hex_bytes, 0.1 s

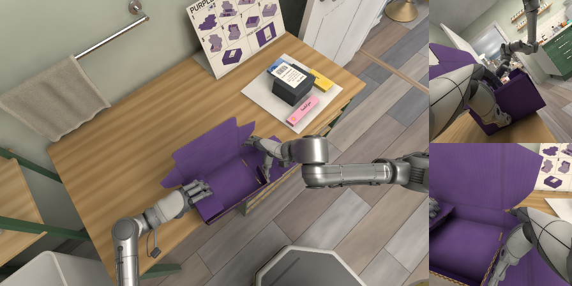R 58 794 301, -45 84 -31, -50 6 86, 104, tips 7 -28 123, 25 129 122, 7 125 127, -11 137 114. L -115 772 183, 53 76 37, -63 65 -43, 70, tips 11 -6 134, 24 -93 136, 6 -93 135, -11 -91 131. Base. Camera 1627, -8 89 44, 100 9 0

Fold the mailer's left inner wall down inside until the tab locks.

8008008008008008000008008008008008008008008008008008008007FB80480078A80680C66D8047EE80380080D800800813800800812800800800800
